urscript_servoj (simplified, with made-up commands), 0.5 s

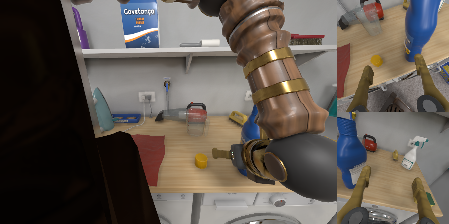R joints 65 19 97 62 -24 -14 90, 661 33 190, 51 83 -24, 85 -53 0, 100. L joints 105 4 34 115 59 84 170, 450 193 137, 56 55 -62, 73 -68 6, 100. Torso joints 589. Camera 143 78 373, 50 79 -35, 84 -54 -1
right: servoj([1.1266, 0.3336, 1.6920, 1.0736, -0.4271, -0.2525, 1.5671])
right: rq_move(0)
left: servoj([1.8404, 0.0682, 0.6012, 2.0159, 1.0220, 1.4706, 2.9696])
left: rq_move(0)
set_torso([0.589])

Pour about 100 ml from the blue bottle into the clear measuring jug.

right: servoj([1.1273, 0.3302, 1.6911, 1.0689, -0.4306, -0.2513, 1.5694])
left: servoj([1.6947, -0.1981, 0.5259, 1.7277, 0.9791, 1.7529, 2.9029])
